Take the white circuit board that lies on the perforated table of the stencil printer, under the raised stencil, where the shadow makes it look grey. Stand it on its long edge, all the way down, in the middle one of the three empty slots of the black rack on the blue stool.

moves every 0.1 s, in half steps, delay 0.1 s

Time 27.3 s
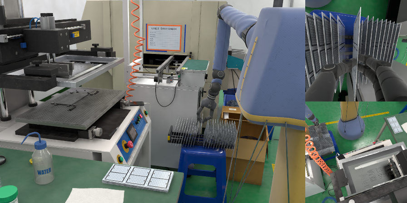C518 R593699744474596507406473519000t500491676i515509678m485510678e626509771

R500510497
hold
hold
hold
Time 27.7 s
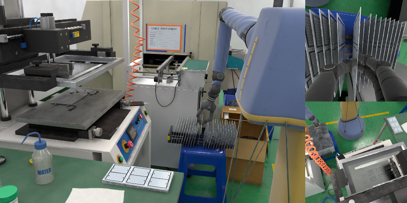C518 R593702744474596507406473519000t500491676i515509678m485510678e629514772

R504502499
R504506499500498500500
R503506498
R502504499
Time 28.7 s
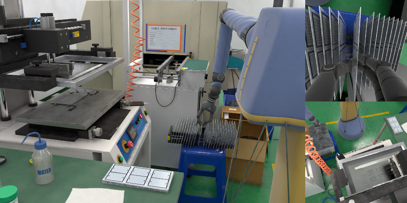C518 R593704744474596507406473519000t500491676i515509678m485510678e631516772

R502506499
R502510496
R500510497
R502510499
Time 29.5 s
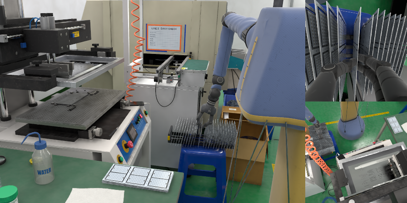C518 R593708744474596507406473519000t500492676i515509678m485510678e635522773

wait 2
R500498497t500510496i500491497m500490496
R499494498t500500499i500499500m500499500
R499486498t500499500i500501500m500501500e486492498
R500474497t500498500i500503500m500503500
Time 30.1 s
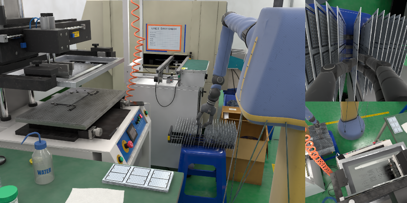C518 R593708744474596506406473519000t500489677i515510678m485511678e634521773

R505458496t500498499i500503499m500503499
R506452498
R506468498t500498500m500501500
R504488499t500498500i500501500
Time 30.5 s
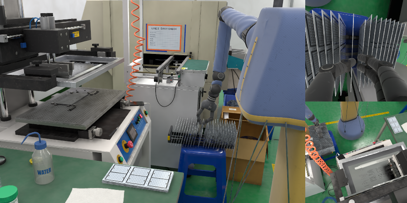C518 R594700744474596507406473519003t500487676i515513677m485513677e628513772

Rt500498501
hold
hold
hold
R512468496501500507500t500491500i500509500m500509500
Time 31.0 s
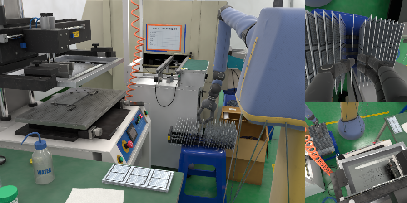C518 R594700744474596507406473519006t500485677i515513678m485514678e628511771

R523440494502498512500t500483500i500517500m500517500
R533418494502498516500t500480500i500519500m500520500e470438485
R538410493504500517500
R538408493504500517500m500507500
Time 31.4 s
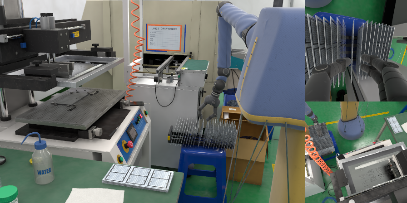C518 R598689743467594507408466518035t500470677i515527678m485528678e623502769

R536414494501498517500t500498500
R532428495502498516500
R525444496503500513500e499482496
R515466496e500494497
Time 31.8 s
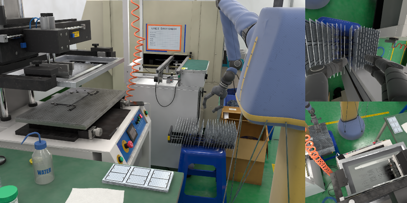C518 R605671742457590508412456516048t500464677i515534678m485534678e621491766

hold
hold
hold
hold
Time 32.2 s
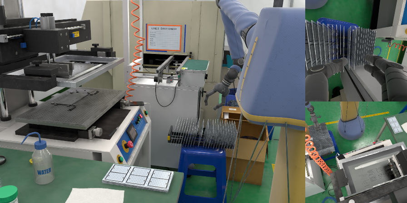C518 R606668741454588509413453517048t500464677i515534678m485534678e621490765

hold
hold
hold
hold
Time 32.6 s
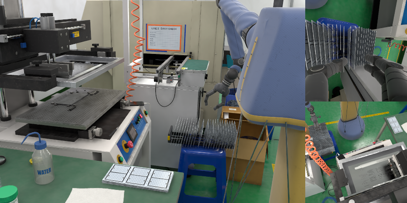C518 R606667741454588509413453517048t500464677i515534678m485534678e621490765

hold
hold
hold
hold
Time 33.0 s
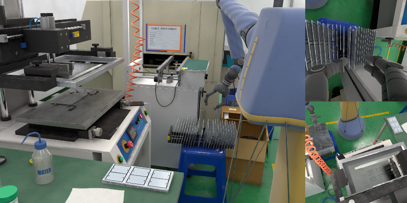C518 R606668741454588509413453517048t500464677i515534678m485534678e621490765

done
